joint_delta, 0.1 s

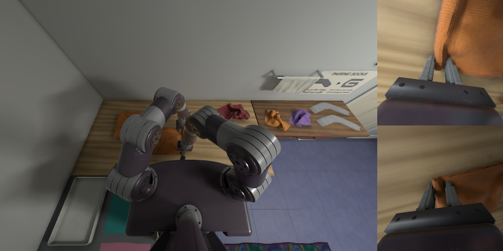R joints -40 23 78 70 85 9 -44, 285 53 818, 1 21 -98, 0 98 21, 28. L joints -23 52 35 73 -10 22 33, 436 51 820, -1 6 -100, -1 100 6, 29. Torso joints 791. Base. Head 0 60. Camera 8 16 1651, 50 -1 -87, 0 -100 1

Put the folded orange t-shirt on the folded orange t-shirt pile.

R495513482507496499509491 L506500502502500497494491 B500500500
